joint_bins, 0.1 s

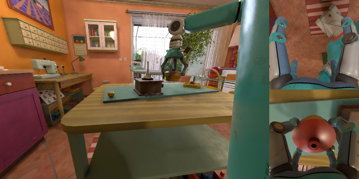R joints 105 116 -98 107 105 -88 -3, 348 -558 890, 0 -1 -100, 98 21 0, 78, tips 0 -47 123, 46 0 123, 0 44 123, -45 0 123. L joints 146 39 -90 58 -43 115 -33, 411 84 1207, 0 0 -100, 0 -100 0, 126, tips 0 73 123, 73 0 123, 0 -73 123, -73 0 123. Torso joints 280. Base. Head -45 14. Camera 145 -66 923, 69 -69 -24, -71 -71 0

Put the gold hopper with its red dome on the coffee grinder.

132 122 138 122 131 115 132 127 128 128 128 128 128 128 128 128 128 128 128 128 128 128 128 128 128 128 128 255 128 128 128 128 128 128 128 128 128 128 128 128 128 128 128 128 128 128
